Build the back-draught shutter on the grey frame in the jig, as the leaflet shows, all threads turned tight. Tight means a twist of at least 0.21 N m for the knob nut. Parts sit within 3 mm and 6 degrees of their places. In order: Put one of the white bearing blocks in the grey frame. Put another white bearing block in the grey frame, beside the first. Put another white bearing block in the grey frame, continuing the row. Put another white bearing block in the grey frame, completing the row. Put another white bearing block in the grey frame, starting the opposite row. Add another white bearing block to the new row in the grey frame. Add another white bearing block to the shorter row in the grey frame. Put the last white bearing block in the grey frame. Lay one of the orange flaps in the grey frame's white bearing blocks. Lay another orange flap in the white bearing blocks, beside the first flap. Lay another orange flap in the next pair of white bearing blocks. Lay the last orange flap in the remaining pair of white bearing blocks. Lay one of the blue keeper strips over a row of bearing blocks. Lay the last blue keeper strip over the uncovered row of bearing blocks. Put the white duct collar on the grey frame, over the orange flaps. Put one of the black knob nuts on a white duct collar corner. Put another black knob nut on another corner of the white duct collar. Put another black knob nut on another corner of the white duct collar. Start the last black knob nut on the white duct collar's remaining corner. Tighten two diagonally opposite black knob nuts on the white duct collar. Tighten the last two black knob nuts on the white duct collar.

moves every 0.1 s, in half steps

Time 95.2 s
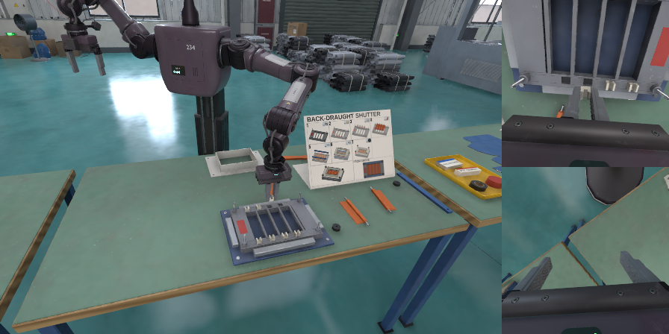C533 R347562500500600500597500475110e331489575 L520646425500600500404500473015e549557489

L499488504499500502500
L499500502489500506500
L497514500480500511500
L497520500475500513500
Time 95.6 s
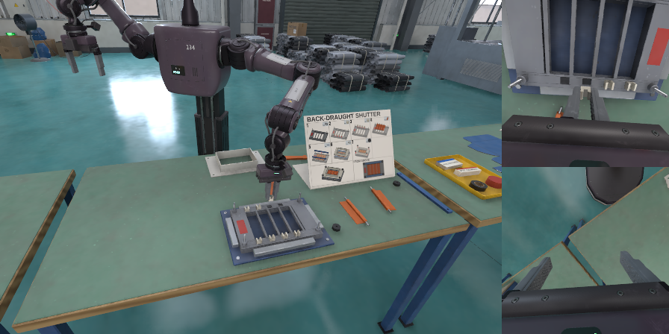C533 R346562499500600500597500475110e331489575 L520646425496600493404494474015e552555495

L496520499475500513500
L496514499480500511500
L497508497488502508500
hold
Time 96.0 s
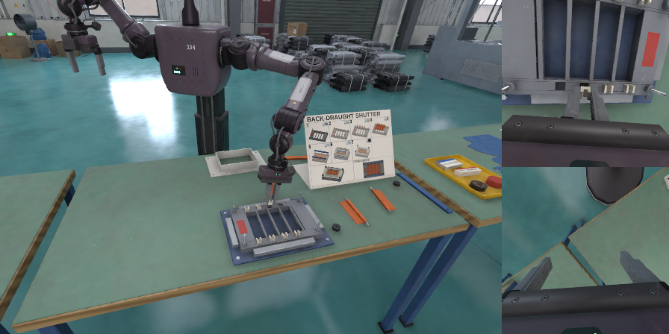C533 R347562500500600500597500475110e331489575 L519650424488597479405482476015e556553502

hold
hold
hold
L500498500497498500500
